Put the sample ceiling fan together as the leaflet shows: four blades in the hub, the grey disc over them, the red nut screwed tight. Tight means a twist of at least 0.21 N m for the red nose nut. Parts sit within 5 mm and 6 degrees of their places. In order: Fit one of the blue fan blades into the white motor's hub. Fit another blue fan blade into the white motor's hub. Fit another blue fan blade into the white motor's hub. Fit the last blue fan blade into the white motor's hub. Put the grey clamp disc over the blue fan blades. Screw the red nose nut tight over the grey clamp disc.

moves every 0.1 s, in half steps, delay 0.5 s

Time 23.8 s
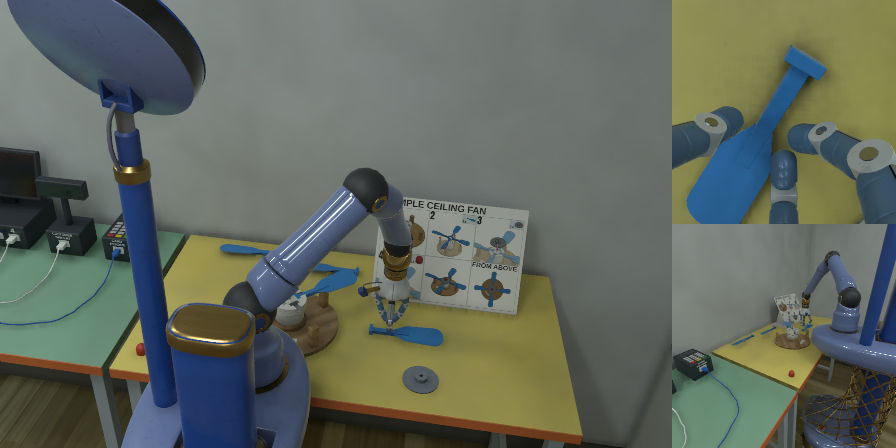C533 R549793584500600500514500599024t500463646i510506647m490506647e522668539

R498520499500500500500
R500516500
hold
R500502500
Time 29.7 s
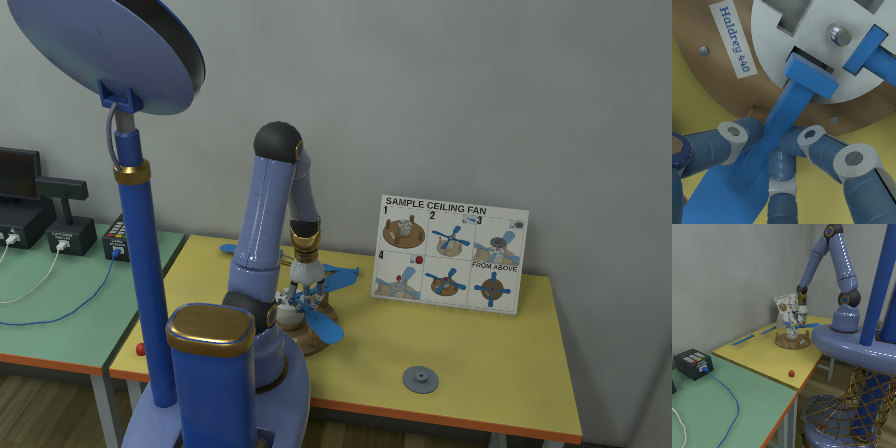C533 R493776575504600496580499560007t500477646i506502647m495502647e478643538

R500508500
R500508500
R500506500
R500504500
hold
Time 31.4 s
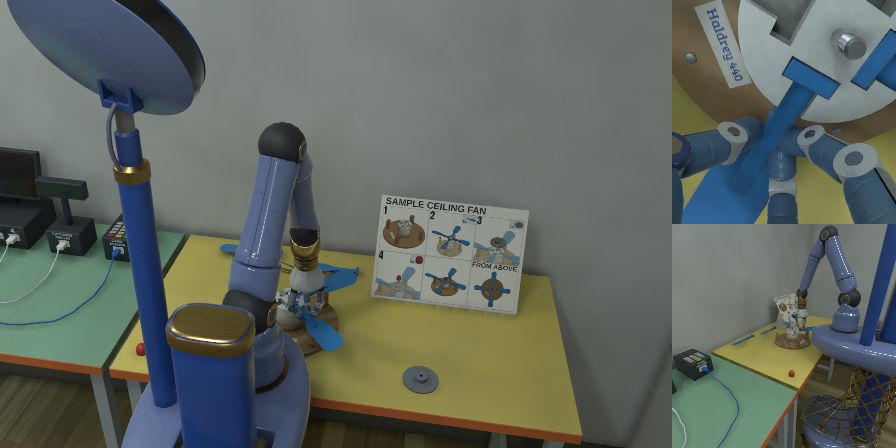C533 R493782575504600497581498559007t500477646i506501647m495502647e480646543

Rt500492500i503503500m496503500
Rt500490502
Rm498501499
Rt500496502
Rt500499501
hold
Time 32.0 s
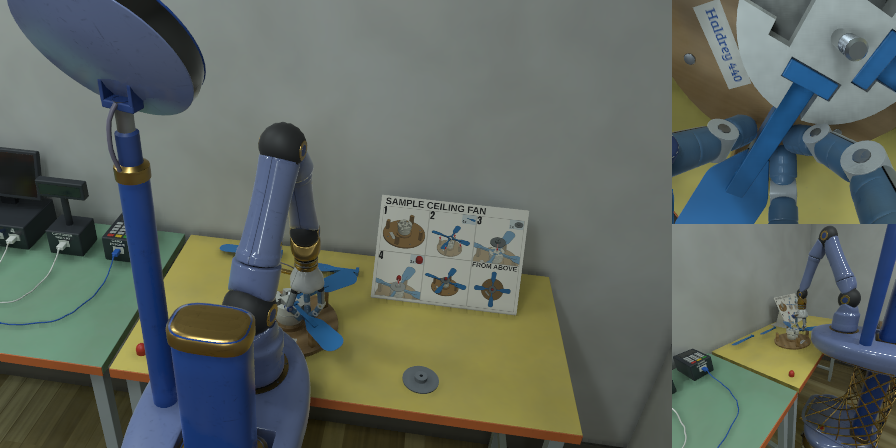C533 R493782575505600497581498559017t500470644i509505647m492505647e480646544

hold
R500490500
R500478500
R501468498
R502462501
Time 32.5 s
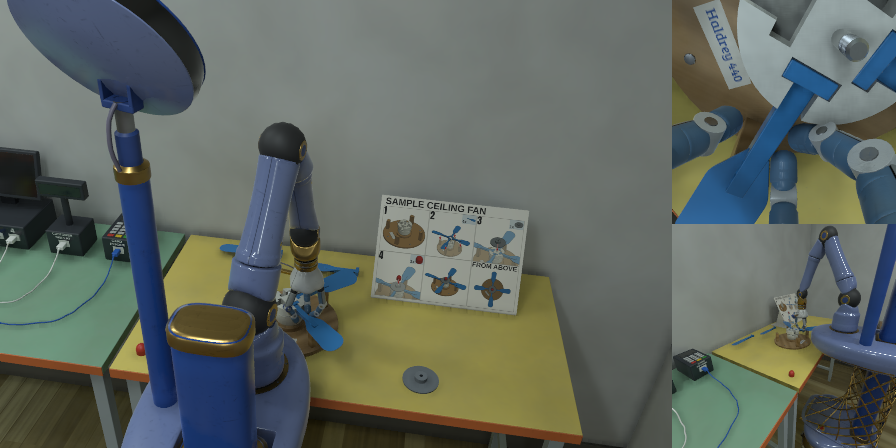C533 R493782575505600497581498559025t500462647i510506647m490506646e480646544

R505460515505500498500
R509462530512500496500
R516464550528498494500
R524466568543496490500
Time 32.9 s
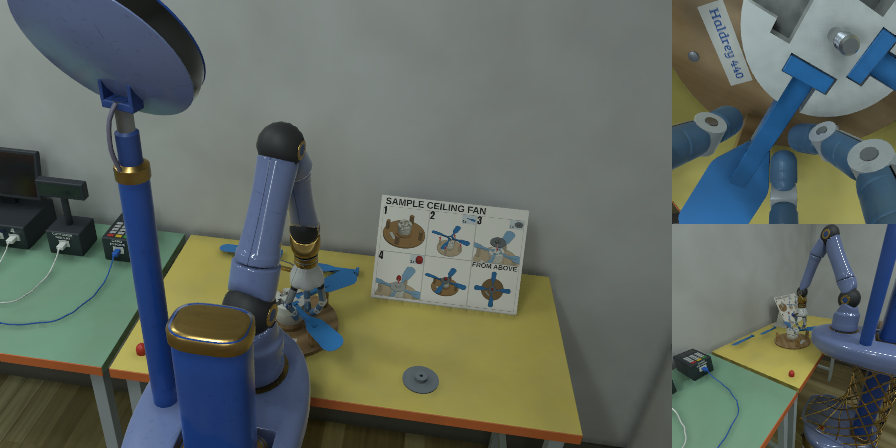C533 R493777575505600497581498559025t500462647i510506647m490506646e479644540

R528466583545490486500
R534468596538482486500
R536472606525476487500
R539476611510474487500
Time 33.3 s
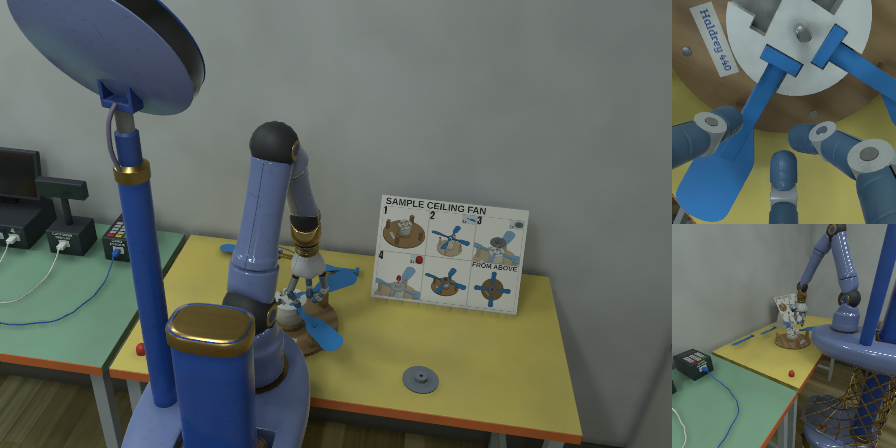C533 R495770582507599508580489559025t500462647i510506647m490506646e476641532

R539480611503472486500
R540486614502470486500e541534552
R540492614502468486500e545540558
R540502614502468486500
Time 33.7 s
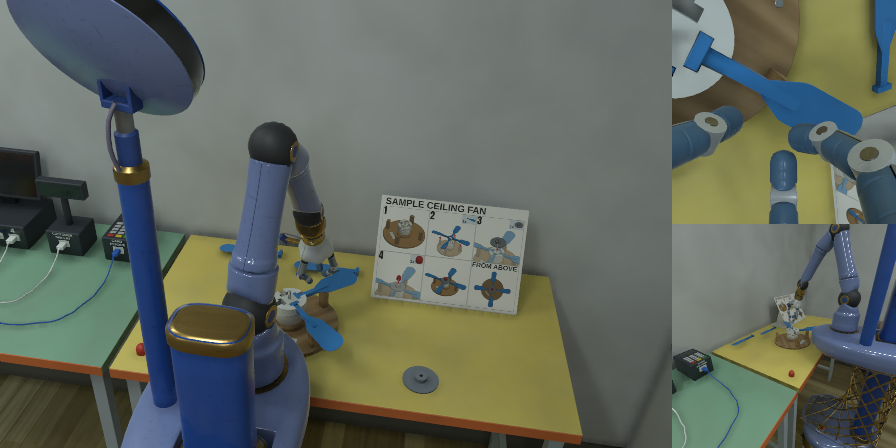C533 R504762606514592536569465564025t500462647i510506647m490506646e478641533

R535520610496468488500
R531538604487470490500
R523566585473472497500
R513590564458472507500
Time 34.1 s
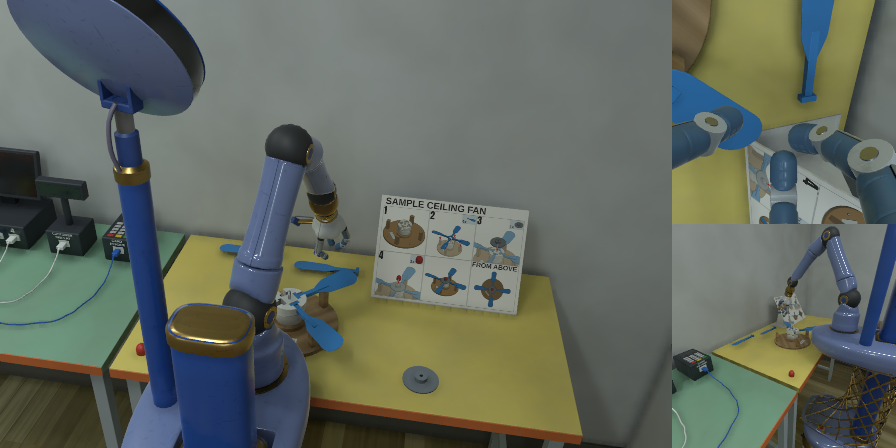C533 R511760627514591538552460576025t500462647i510506647m490506646e486648545

R504602536454474511500
R498600516459478511500
R497582503471484507500
R497562501486490503500
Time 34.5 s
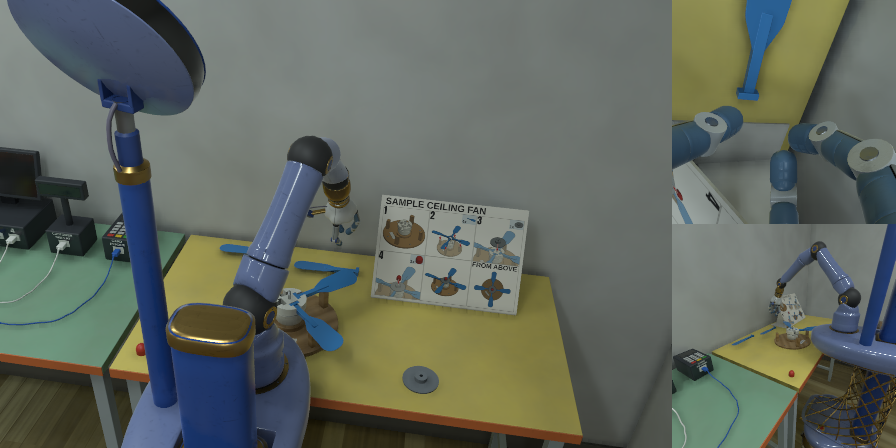C533 R518768649511595531531467589025t500462647i510506647m490506646e496665562

R500534500496496500500
hold
hold
hold
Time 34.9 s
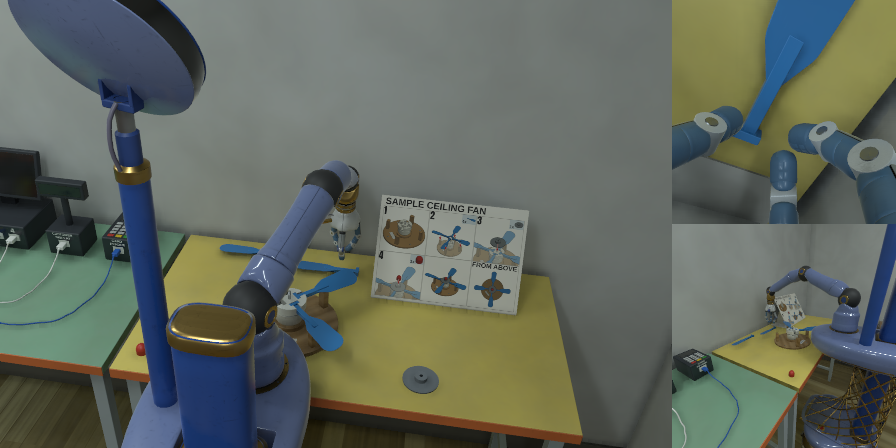C533 R517790653500600500515500599025t500462647i510506647m490506646e500695578

hold
hold
R502498501
hold
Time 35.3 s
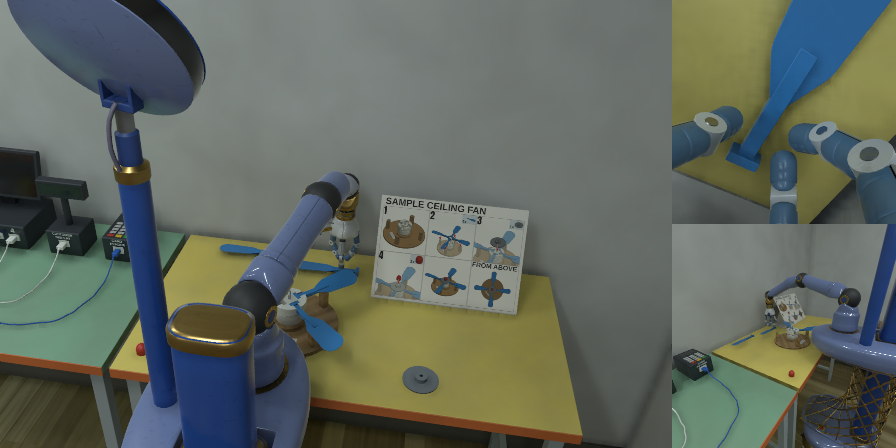C533 R517793653500600499514501599025t500462647i510506647m490506646e500699580

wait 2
R498514499
R498528499502498501500
R500530500
R501526498
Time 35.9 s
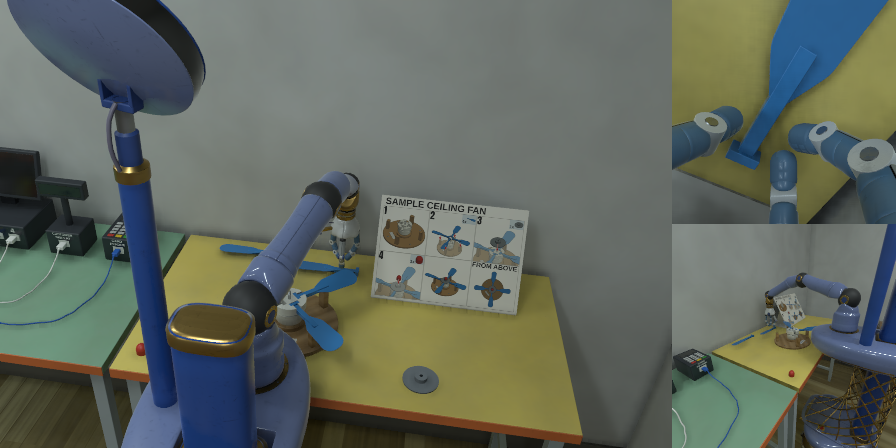C533 R518792653500600499514500599025t500462647i510506647m490506646e500699580

R500524500
R500518500
R500510500
Ri500500499
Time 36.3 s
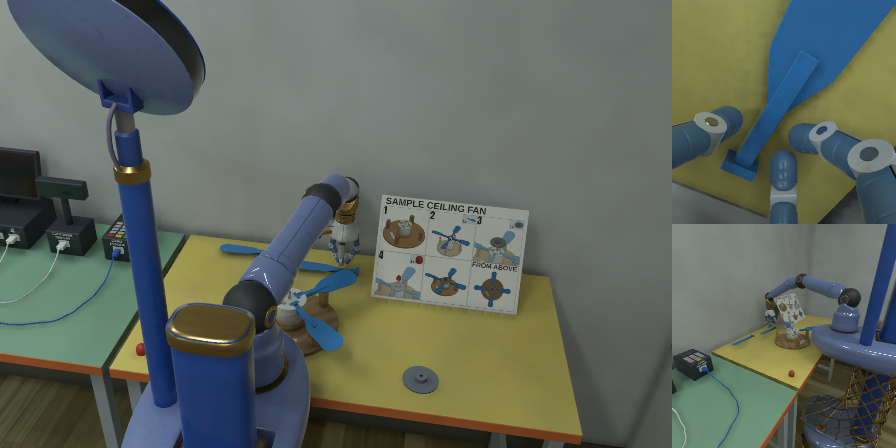C533 R518797653500600500514500599025t500462647i510506647m490506646e500701580

hold
hold
Rt500505500i496498500m504498500
hold
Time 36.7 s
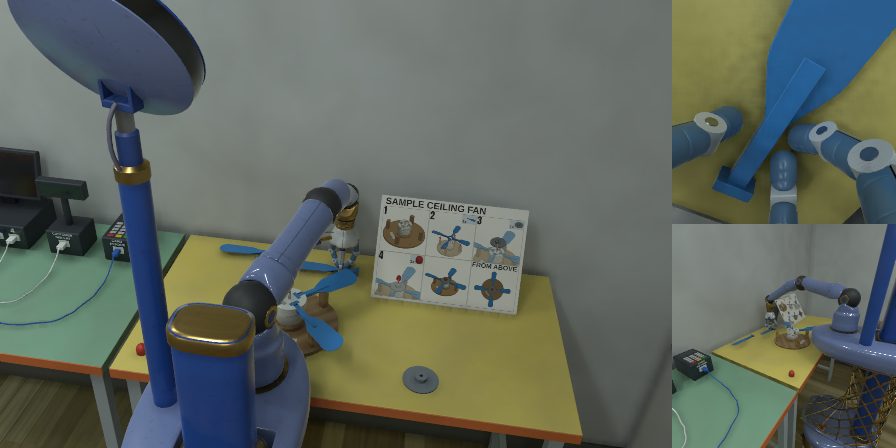C533 R517801653500600500514500599024t500462647i510506647m490506646e500704581

hold
Rt500505500i496498500m504498500
Rt500505500i496498500m504498500
Rt500505500
Rt500505500
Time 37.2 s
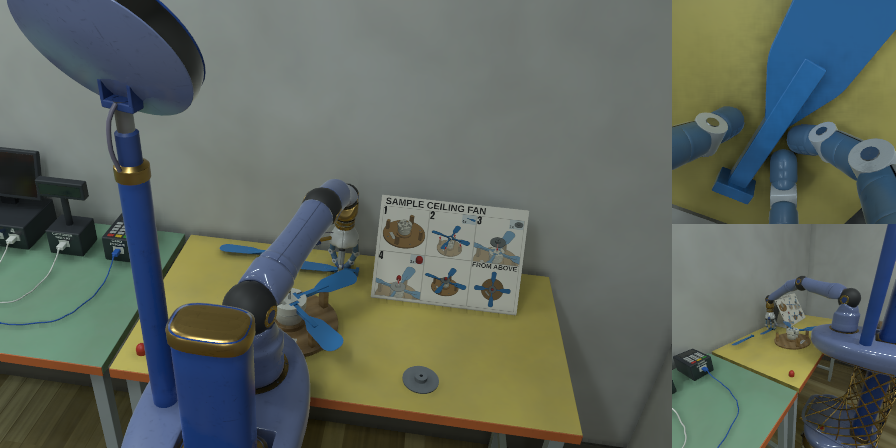C533 R517801653500600500514500599018t500466647i507504646m493504646e500704581

Rt500505500
Rt500505500
Rt500501500
Rt500505498i491495495m509496495
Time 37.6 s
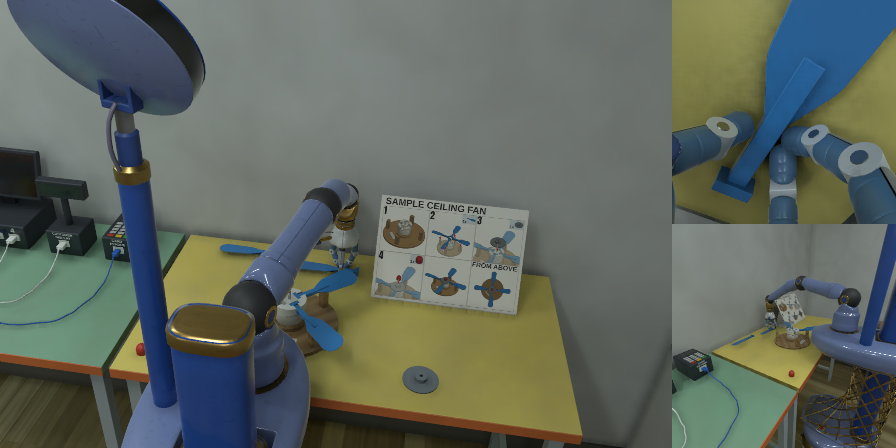C533 R517801653500600501514499599013t500471647i507503647m493503647e500704581

Rt500510496i484492490m516492490
Rt500514494i480489486m520489486
R501502498
R501498498t500513494m520490486
R501492498
R500482500
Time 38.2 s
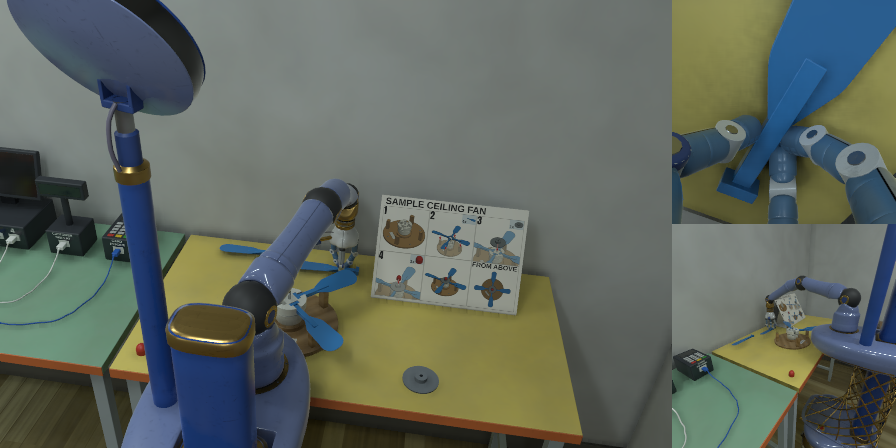C533 R517801653500600501514499599008t500476646i506502647m494502647e500704581

R500472500t500513495
R500468500
R500468500
R500472500
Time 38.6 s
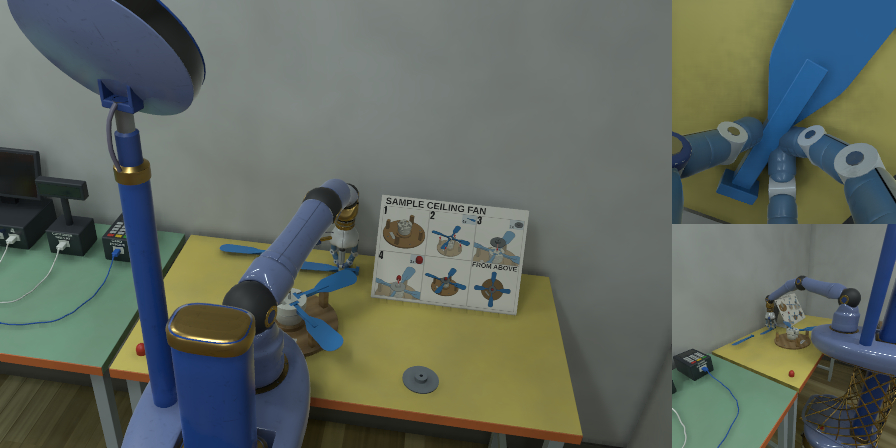C533 R518800653500600500514500599007t500477646i505502647m495502647e500703581

R500478500
R498488499
hold
hold
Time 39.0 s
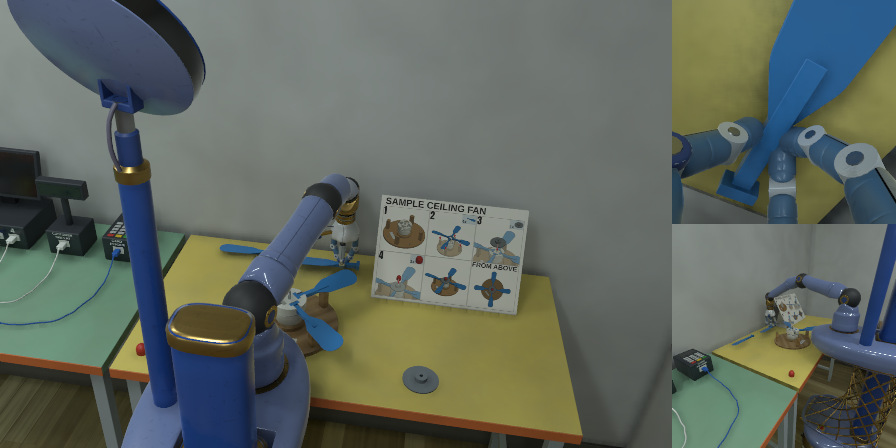C533 R518793653500600501514500599007t500477646i505502647m495502647e500699580

hold
R492480499503496499500
R480458501510490498500
R460446497523482492500e494406461
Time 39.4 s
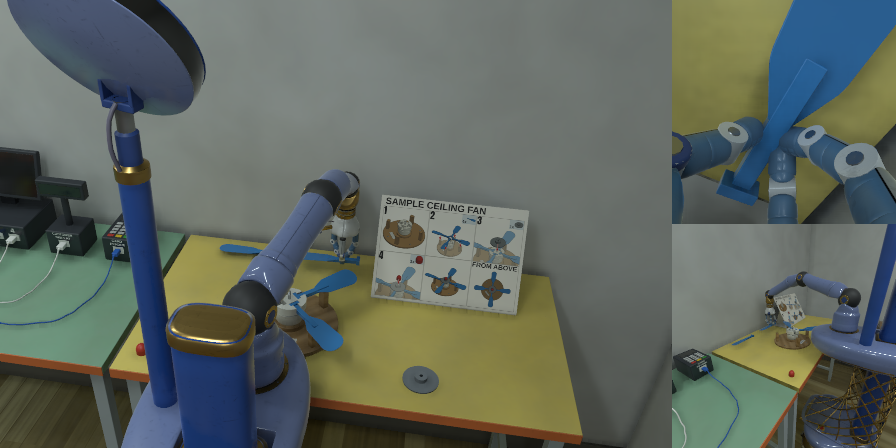C533 R517791653500600500514500599007t500477646i505502647m495502647e500697579

R442444489536476487500
R429446479542472483500
R422452470542468483500
R413456460531462487500
R406458450517460490500
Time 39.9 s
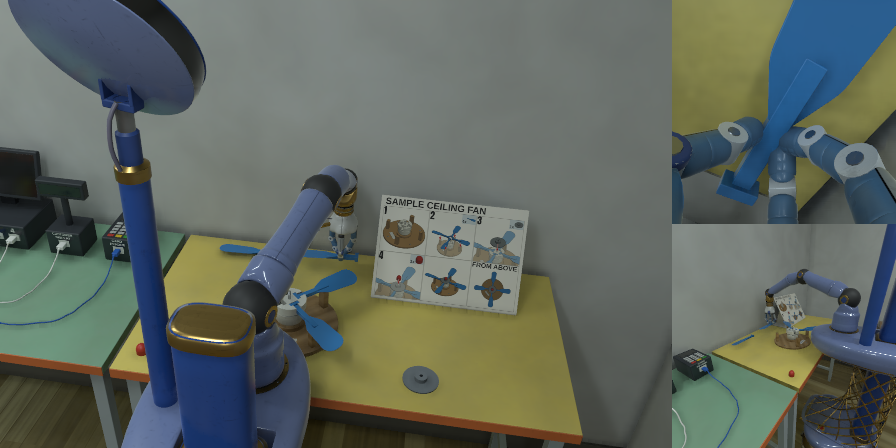C533 R513784653503600509506491599007t500477646i505502647m495502647e499686575

R406466444505460489500
R407472438496460490500
R412476429493462491500
R419480423493468495500
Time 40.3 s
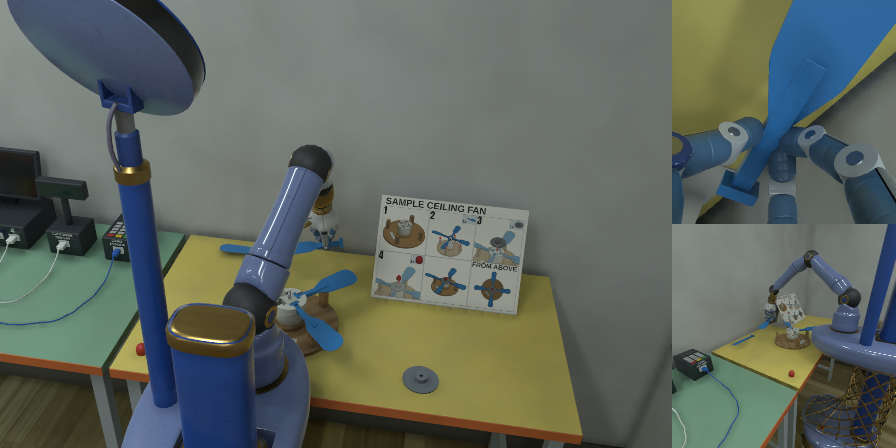C533 R499774649509592537483465592007t500477646i505502647m495502647e488662562

R424486417494476500500
R432492409493484501500
R438496403492492503500
R448500396491498505500
